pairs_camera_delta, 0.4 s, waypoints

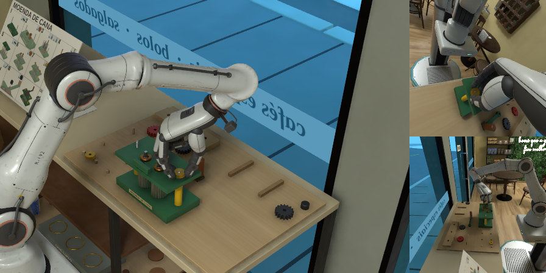R -66 86 1667, -5 83 56, -100 -7 0, 20, tips 21 44 176, 34 84 178, 9 85 178, -14 61 79, -31 59 72. Base. Camera 1176, 5 -82 -57

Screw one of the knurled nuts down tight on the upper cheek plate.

position x=+1 y=+0 z=+0 rotation rx=+0.4 ry=-0.1 rz=-0.2 grip=+4 thumb thumb_x=+0 thumb_y=-3 thumb_z=+0 index index_x=+0 index_y=+3 index_z=+0 middle middle_x=+0 middle_y=+2 middle_z=+1 ring ring_x=-1 ring_y=+0 ring_z=+0 little little_x=+1 little_y=+0 little_z=+0 | base forward=+0 left=+0 turn_left=+0.0
